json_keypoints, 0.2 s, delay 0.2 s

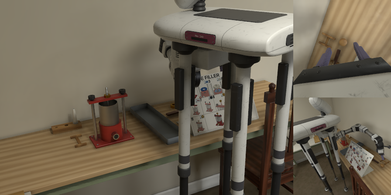R 440 -596 179, 12 -34 -93, -95 -33 0, 70. Base. Camera -789 1124 894, 70 -60 -38, -66 -75 -5
{"arm": {"points": [426.3, -555.0, 291.0, 482.9, -581.4, 179.1, 397.9, -610.7, 179.2]}, "base": [0.0, 0.0, 0.000]}

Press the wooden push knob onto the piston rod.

{"arm": {"points": [419.8, -557.4, 273.7, 476.1, -584.0, 161.7, 390.8, -612.4, 161.6]}}
